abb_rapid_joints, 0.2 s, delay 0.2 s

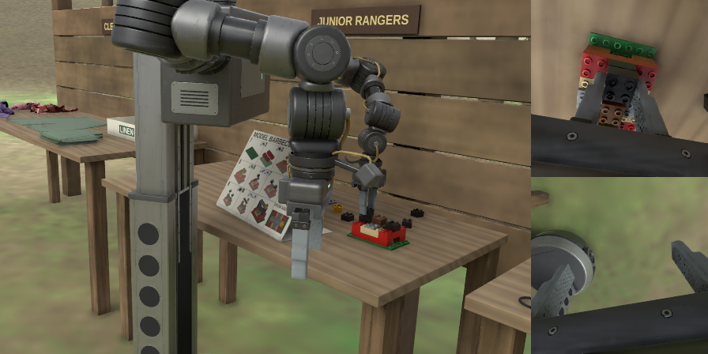R joints 117 79 -126 97 -79 4 108, 395 -595 253, 0 0 -100, 0 -100 0, 110. L joints 78 36 -113 109 -64 -19 128, 428 253 85, 1 0 -100, 53 85 1, 31. Torso joints 805. Base. Camera 516 -1319 541, -25 94 -23, 97 26 3
T_ROB_R: MoveAbsJ [116.7,78.5,-126.4,97.3,-79.4,3.9,107.7], vmax, fine, tool0;
T_ROB_R: g_MoveTo 110.0;
T_ROB_L: MoveAbsJ [78.0,35.9,-112.8,108.6,-64.4,-18.8,128.4], vmax, fine, tool0;
T_ROB_L: g_MoveTo 30.6;
Set_torso [805.5];
Set_base [0.0,0.0,0.0];

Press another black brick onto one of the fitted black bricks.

T_ROB_R: MoveAbsJ [116.6,78.0,-126.4,97.0,-79.4,4.1,107.8], vmax, fine, tool0;
T_ROB_L: MoveAbsJ [76.5,35.6,-113.0,106.6,-63.0,-19.2,126.5], vmax, fine, tool0;
T_ROB_L: g_MoveTo 1.0;
Set_torso [804.5];
